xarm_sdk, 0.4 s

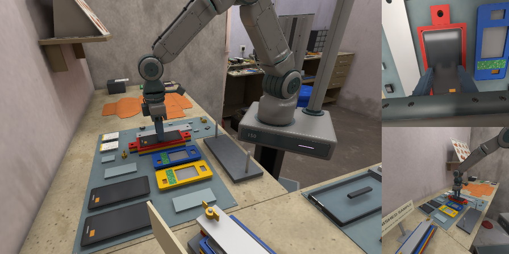R 442 -336 52, 0 1 -100, 69 73 0, 45. Base. Camera 879 37 371, -77 -43 -47, -47 88 -4
arm.set_servo_cartesian([442.3, -336.3, 51.6, 179.9, -0.3, 136.8])
arm.set_gripper_position(347)
base.move(0.0, 0.0, 0.0)

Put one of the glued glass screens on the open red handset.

arm.set_servo_cartesian([442.7, -337.2, 47.4, 179.9, -0.3, 136.8])
